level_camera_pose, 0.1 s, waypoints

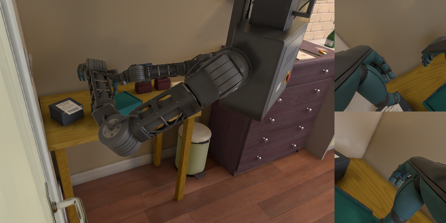R -279 650 1212, -41 90 12, -76 -42 50, 84, tips 14 -5 123, 21 94 125, 4 94 125, -13 95 122. L -324 536 1066, -21 92 34, 48 40 -78, 31, tips 15 -24 124, 21 -70 125, 4 -70 125, -13 -71 122. Base. Camera 752, 4 53 85, 100 -7 0
R430663553459590512424458550084t500500500i500500500m500500500r500500500 L419634516479592534548540422031t500500500i500500500m500500500r500500500 B500500500

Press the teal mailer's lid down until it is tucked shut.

R431665553458590513425458550084t501500501i500499500 L419634516479592534548540422030
